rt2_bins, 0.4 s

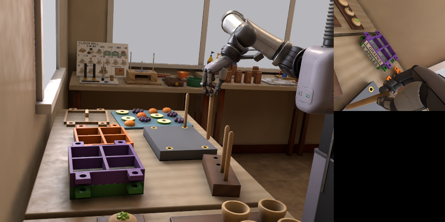R 464 30 219, 2 1 -100, 99 16 3, 4, tips 13 32 104, 20 47 105, 6 49 105, -9 36 47. Base. Camera 850 1002 420, -24 -94 -25, -97 23 7

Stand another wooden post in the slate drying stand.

0 127 120 113 128 128 128 255 128 128 128 128 128 128 128 128 128 128 128 128 128 128 128
